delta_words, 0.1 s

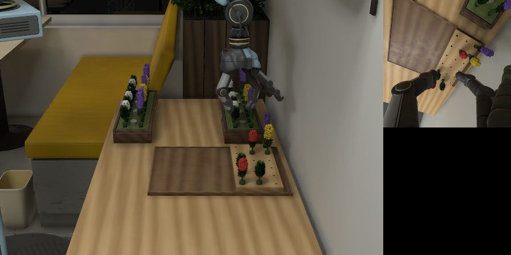R 148 568 1508, 3 100 -9, 92 1 40, 40, tips 0 -33 176, 30 125 157, 0 30 178, -30 124 157. Base. Camera 780, 0 39 92, 100 0 0

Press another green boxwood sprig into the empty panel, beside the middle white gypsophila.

R down 9 near 55 tipnear 1 cw 2 open 1t500500500i500500500m500500500r500500500 B500500500
